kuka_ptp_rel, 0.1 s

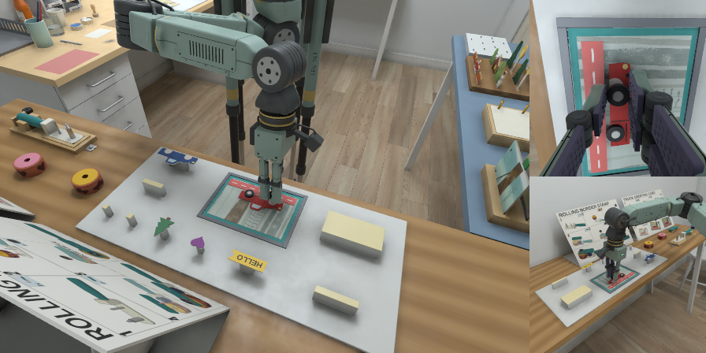R joints 62 103 -82 119 -83 86 -8, 677 -5 44, 16 -1 -99, 91 -39 15, 20. Torso joints 577. Base. Camera 1110 -30 496, -72 1 -69, 0 100 2

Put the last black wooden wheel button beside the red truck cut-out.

PTP_REL {A1 -1.42, A2 -0.24, A3 -0.98, A4 -2.30, A5 1.65, A6 1.41, A7 -1.11}
GRIP(14.9)
